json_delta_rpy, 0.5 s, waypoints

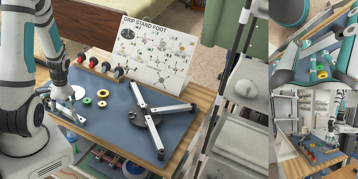R 289 266 42, -1 6 -100, 91 41 1, 25, tips 0 -20 148, 112 -36 129, 12 17 148, -12 17 147, -113 -37 129. Base. Camera -55 -645 908, 49 61 -62, 80 -60 5

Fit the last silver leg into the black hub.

{"arm": {"position": {"x": 10.0, "y": -10.5, "z": 12.0}, "rotation": {"roll": -0.3, "pitch": 0.0, "yaw": 2.9}, "grip": 0.03, "thumb": {"thumb_x": 0.0, "thumb_y": 37.4, "thumb_z": -31.8}, "index": {"index_x": -7.1, "index_y": 2.3, "index_z": 6.2}, "middle": {"middle_x": -18.7, "middle_y": -29.0, "middle_z": -24.9}, "ring": {"ring_x": 17.7, "ring_y": -26.6, "ring_z": -23.0}, "little": {"little_x": 8.4, "little_y": 2.8, "little_z": 7.1}}}
